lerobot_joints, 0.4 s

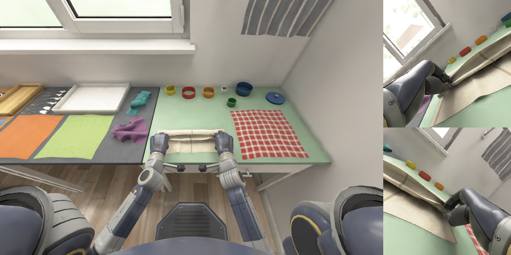R joints 5 -25 -20 116 -47 -19 40, 450 -125 828, 64 0 -76, 76 0 64, 0, tips 16 44 122, 21 58 125, 4 56 124, -13 53 122, -28 55 110. L joints -33 -23 6 116 -58 -33 62, 449 128 829, 64 0 -77, -76 -1 -64, 0, tips 15 -41 126, 22 -54 127, 3 -49 126, -13 -47 122, -27 -49 109. Torso joints 526. Base. Head 0 53. Camera 105 1 1379, 61 0 -79, 0 -100 0
{"right_j1.pos": 5.1, "right_j2.pos": -24.7, "right_j3.pos": -19.7, "right_j4.pos": 115.7, "right_j5.pos": -46.6, "right_j6.pos": -19.5, "right_j7.pos": 39.9, "right_grip.pos": 0, "right_thumb_x.pos": 16.1, "right_thumb_y.pos": 43.9, "right_thumb_z.pos": 121.5, "right_index_x.pos": 20.8, "right_index_y.pos": 57.6, "right_index_z.pos": 124.8, "right_middle_x.pos": 4.3, "right_middle_y.pos": 56.3, "right_middle_z.pos": 124.4, "right_ring_x.pos": -12.7, "right_ring_y.pos": 52.9, "right_ring_z.pos": 121.8, "right_little_x.pos": -27.8, "right_little_y.pos": 55.0, "right_little_z.pos": 109.6, "left_j1.pos": -33.4, "left_j2.pos": -22.9, "left_j3.pos": 5.8, "left_j4.pos": 116.0, "left_j5.pos": -57.6, "left_j6.pos": -32.6, "left_j7.pos": 62.4, "left_grip.pos": 0, "left_thumb_x.pos": 14.5, "left_thumb_y.pos": -41.0, "left_thumb_z.pos": 125.9, "left_index_x.pos": 22.1, "left_index_y.pos": -53.6, "left_index_z.pos": 126.6, "left_middle_x.pos": 2.6, "left_middle_y.pos": -48.8, "left_middle_z.pos": 126.3, "left_ring_x.pos": -12.5, "left_ring_y.pos": -46.8, "left_ring_z.pos": 121.9, "left_little_x.pos": -27.2, "left_little_y.pos": -48.8, "left_little_z.pos": 108.7, "t1.pos": 525.8, "forward.pos": 0.0, "left.pos": 0.0, "turn_left.pos": 0.0, "pan.pos": 0.1, "tilt.pos": 52.6}

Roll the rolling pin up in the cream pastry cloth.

{"right_j1.pos": 6.4, "right_j2.pos": -26.0, "right_j3.pos": -20.4, "right_j4.pos": 115.3, "right_j5.pos": -48.6, "right_j6.pos": -17.8, "right_j7.pos": 41.2, "right_grip.pos": 0, "right_thumb_x.pos": 17.1, "right_thumb_y.pos": 53.9, "right_thumb_z.pos": 117.5, "right_index_x.pos": 20.3, "right_index_y.pos": 48.7, "right_index_z.pos": 121.6, "right_middle_x.pos": 4.5, "right_middle_y.pos": 53.5, "right_middle_z.pos": 123.2, "right_ring_x.pos": -12.7, "right_ring_y.pos": 53.7, "right_ring_z.pos": 121.8, "right_little_x.pos": -27.6, "right_little_y.pos": 55.8, "right_little_z.pos": 109.6, "left_j1.pos": -32.8, "left_j2.pos": -23.9, "left_j3.pos": 4.9, "left_j4.pos": 115.5, "left_j5.pos": -60.0, "left_j6.pos": -32.1, "left_j7.pos": 65.0, "left_grip.pos": 1, "left_thumb_x.pos": 17.5, "left_thumb_y.pos": -66.3, "left_thumb_z.pos": 116.3, "left_index_x.pos": 19.9, "left_index_y.pos": -38.4, "left_index_z.pos": 120.3, "left_middle_x.pos": 4.5, "left_middle_y.pos": -41.5, "left_middle_z.pos": 122.7, "left_ring_x.pos": -12.5, "left_ring_y.pos": -46.7, "left_ring_z.pos": 121.9, "left_little_x.pos": -27.3, "left_little_y.pos": -48.8, "left_little_z.pos": 108.7, "t1.pos": 525.7, "forward.pos": -0.1, "left.pos": -0.2, "turn_left.pos": 0.0, "pan.pos": 0.2, "tilt.pos": 52.6}
